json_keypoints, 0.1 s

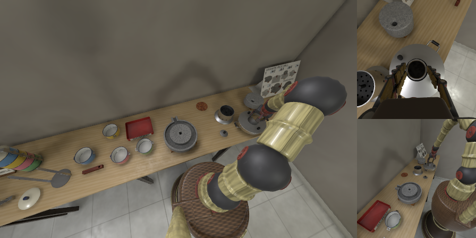R 466 -517 152, 26 -32 -91, -77 -64 0, 62. Head -9 57. Camera 45 175 943, 53 -8 -84, -15 -99 0
{"arm": {"points": [434.8, -478.7, 261.5, 497.9, -490.8, 152.3, 434.8, -542.8, 152.2]}, "head": [-0.149, 1.001]}

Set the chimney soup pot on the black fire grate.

{"arm": {"points": [435.1, -478.7, 268.3, 492.6, -495.5, 159.0, 440.9, -538.2, 158.9]}}
